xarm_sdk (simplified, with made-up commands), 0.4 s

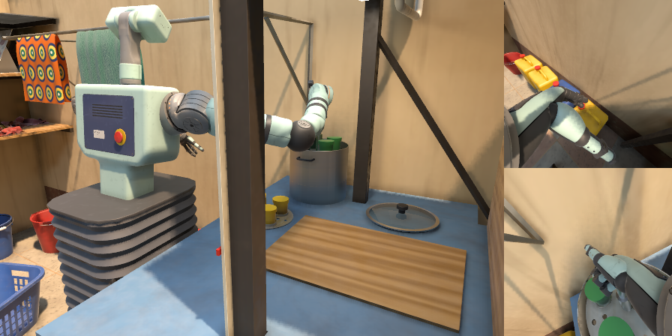R 625 -355 1070, 32 82 -48, 77 -52 -37, 0, tips 55 80 67, 19 39 49, 4 38 46. L 435 80 929, 44 -57 -70, -47 -81 36, 81, tips 13 10 103, 18 -89 104, 3 -90 105. Base. Camera -728 -906 1298, 82 50 -29, 52 -86 -2
right.set_servo_cartesian([625.3, -354.6, 1070.4, -142.3, -52.9, 24.4])
right.set_gripper_position(0)
right.move_thumb(55.0, 79.7, 67.1)
right.move_index(19.4, 39.3, 48.5)
right.move_middle(3.8, 37.6, 46.1)
left.set_servo_cartesian([435.4, 79.9, 928.8, 152.7, -38.4, -12.3])
left.set_gripper_position(850)
left.move_thumb(12.7, 10.4, 103.3)
left.move_index(17.8, -89.1, 104.2)
left.move_middle(3.5, -89.6, 105.2)
base.move(0.0, 0.0, 0.0)

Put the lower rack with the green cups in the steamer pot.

right.set_servo_cartesian([625.6, -355.6, 993.8, -143.4, -52.2, 25.2])
right.move_thumb(54.0, 81.1, 66.3)
right.move_index(19.7, 42.2, 45.7)
right.move_middle(4.1, 40.7, 44.8)
left.set_servo_cartesian([435.0, 80.2, 929.3, 152.7, -38.4, -12.3])
left.move_thumb(12.7, 10.3, 103.3)
base.move(0.1, -0.2, 0.0)
